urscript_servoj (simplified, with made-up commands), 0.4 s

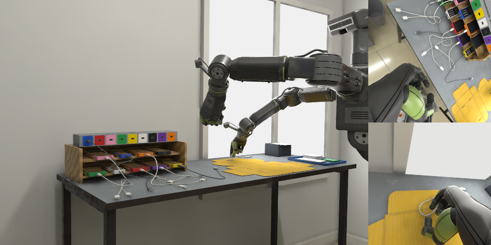R joints 88 28 -123 70 -124 63 -49, 637 -275 22, 22 10 -97, 43 -90 0, 8, tips 17 31 107, 18 64 108, 7 43 74, -10 40 66, -22 39 59. L joints 115 78 -113 76 -52 77 -121, 471 416 265, -5 -90 -42, -55 -33 77, 6, tips 17 -32 106, 18 -62 108, 6 -43 74, -10 -40 66, -21 -39 59. Torso joints 421. Base. Camera 46 1594 303, 43 -90 -5, -90 -43 1
right: servoj([1.5402, 0.4838, -2.1433, 1.2205, -2.1611, 1.1079, -0.8474])
right: rq_move(234)
right: set_thumb([0.017, 0.031, 0.107])
right: set_index([0.018, 0.064, 0.108])
right: set_middle([0.007, 0.043, 0.074])
right: set_ring([-0.010, 0.040, 0.066])
right: set_little([-0.022, 0.039, 0.059])
left: servoj([2.0082, 1.3675, -1.9711, 1.3333, -0.9094, 1.3416, -2.1032])
left: rq_move(240)
left: set_thumb([0.017, -0.032, 0.106])
left: set_index([0.018, -0.062, 0.108])
left: set_middle([0.006, -0.043, 0.074])
left: set_ring([-0.010, -0.040, 0.066])
left: set_little([-0.021, -0.039, 0.059])
set_torso([0.421])
set_base([0.000, 0.000, 0.0000])

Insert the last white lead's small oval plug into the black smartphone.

right: servoj([1.4813, 0.4317, -2.1377, 1.0999, -2.1554, 1.0591, -0.8761])
right: rq_move(233)
right: set_thumb([0.017, 0.030, 0.106])
right: set_middle([0.006, 0.043, 0.075])
right: set_little([-0.021, 0.039, 0.059])
left: servoj([2.0094, 1.3689, -1.9708, 1.3357, -0.9104, 1.3417, -2.1018])
left: rq_move(239)
left: set_middle([0.006, -0.044, 0.074])
left: set_little([-0.022, -0.039, 0.059])
set_base([0.000, 0.000, -0.0001])
